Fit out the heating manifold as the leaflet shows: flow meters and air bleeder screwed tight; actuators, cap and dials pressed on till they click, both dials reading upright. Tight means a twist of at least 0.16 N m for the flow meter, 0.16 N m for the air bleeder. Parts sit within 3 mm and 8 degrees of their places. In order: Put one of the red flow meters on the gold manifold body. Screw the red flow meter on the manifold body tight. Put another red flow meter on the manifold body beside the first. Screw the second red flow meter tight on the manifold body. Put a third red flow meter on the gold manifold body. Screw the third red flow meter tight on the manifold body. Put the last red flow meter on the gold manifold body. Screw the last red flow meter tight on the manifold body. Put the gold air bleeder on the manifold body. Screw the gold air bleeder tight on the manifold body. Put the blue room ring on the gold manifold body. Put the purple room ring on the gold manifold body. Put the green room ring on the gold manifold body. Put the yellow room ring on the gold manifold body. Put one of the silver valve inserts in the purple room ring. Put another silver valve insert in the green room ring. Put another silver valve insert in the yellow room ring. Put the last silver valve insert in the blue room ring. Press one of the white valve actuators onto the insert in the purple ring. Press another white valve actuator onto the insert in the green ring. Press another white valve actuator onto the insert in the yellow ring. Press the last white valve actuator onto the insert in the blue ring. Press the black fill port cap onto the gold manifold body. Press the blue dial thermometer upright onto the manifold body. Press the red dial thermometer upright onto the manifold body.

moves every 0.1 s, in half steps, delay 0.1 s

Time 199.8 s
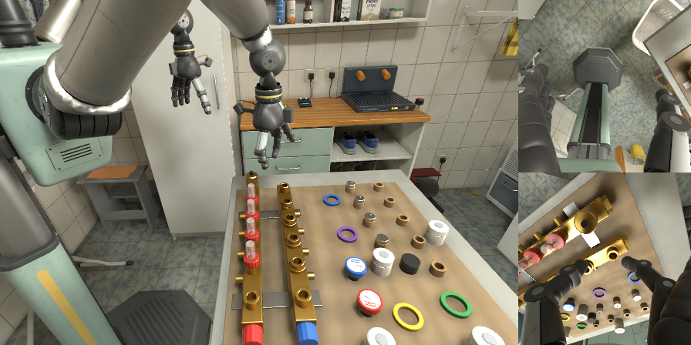C531 R502581397500600500544500590042t500469644i523602629m500529647r477602629e480483329 L444562457500600500571500429126t500576645i523426647m500426647r477426647e377472491

hold
Rt500500501
Rt500493503m500507502
Rt500479505m500521504
Rt500465502m500535502
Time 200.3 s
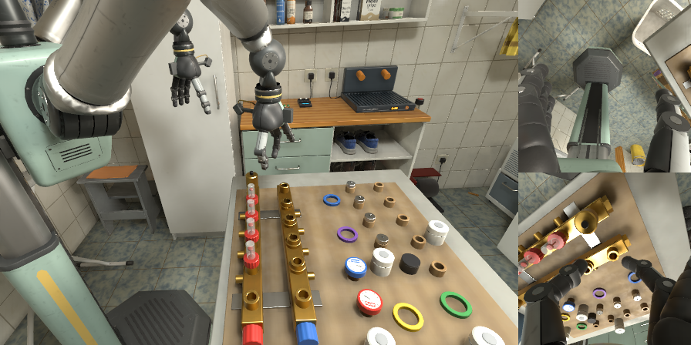C531 R502581397500600500544500590044t500468645i523602629m500530647r477602629e480483329 L443562456500600500571500429126t500576645i523426647m500426647r477426647e377472491

Rt500465499m500537498
Rt500472496m500525496
Rt500483496
Rt500491497
